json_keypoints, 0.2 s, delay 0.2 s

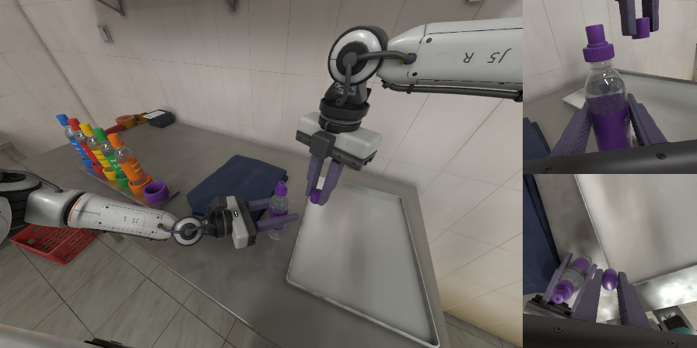R 444 -38 217, -1 0 -100, -60 -80 0, 23. L 473 22 112, 57 -81 -17, -82 -57 0, 51. Base. Head 14 40. Camera 152 20 504, 74 18 -64, 24 -97 0
{"right": {"points": [444.5, -37.5, 336.6, 456.8, -20.3, 216.5, 430.9, -54.9, 216.7]}, "left": {"points": [404.9, 118.8, 131.9, 443.9, 1.7, 111.9, 501.7, 42.2, 111.9]}, "base": [0.0, 0.0, 0.000], "head": [0.239, 0.700]}

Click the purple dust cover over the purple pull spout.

{"right": {"points": [456.1, 36.6, 374.1, 466.5, 51.2, 254.1, 445.2, 22.7, 254.1]}, "left": {"points": [405.0, 119.0, 132.0, 445.5, 2.9, 111.9, 500.3, 41.3, 111.9]}, "base": [-0.1, 0.0, 0.000], "head": [0.242, 0.700]}
